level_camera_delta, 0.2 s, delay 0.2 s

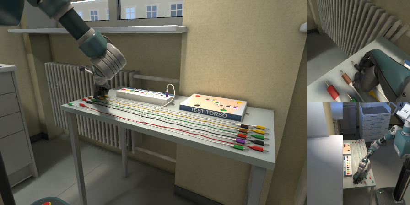R -333 342 1082, -31 95 4, 9 -1 100, 9, tips 18 30 106, 18 65 108, 6 43 74, -10 40 66, -22 39 59. Base. Camera 338, 0 32 95, 100 -1 0

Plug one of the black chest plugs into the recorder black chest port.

R500501500500500500493t500503500i501493500m500500500l501500499 B500500500
